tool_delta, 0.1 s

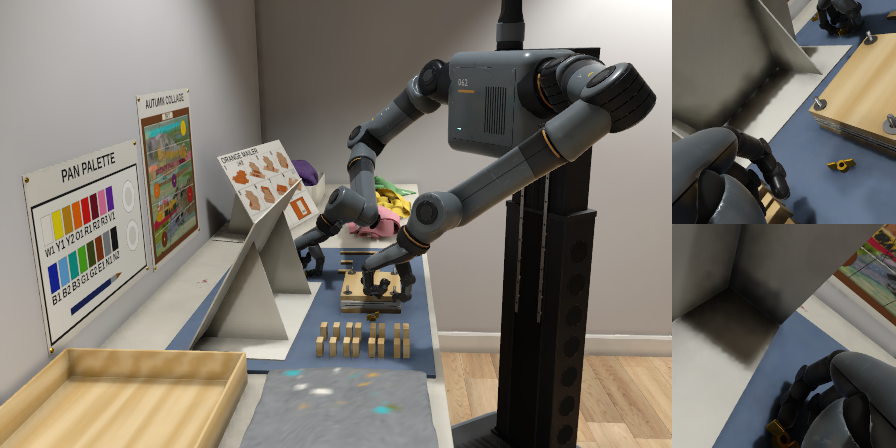R -94 549 1559, -1 100 0, -98 -1 20, 7, tips 17 30 107, 25 62 109, 6 44 75, -13 40 67. L 89 473 1188, 0 100 -1, 90 -1 -43, 12, tips 17 -27 108, 26 -66 109, 6 -44 75, -13 -40 67. Base. Camera 557, -1 26 97, 100 2 0

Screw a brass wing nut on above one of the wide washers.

R499499504500499500496t500502500i499495500m500500500r500500500 L519477518501500486501t500500501i500500500m500500500r500500500 B500500500
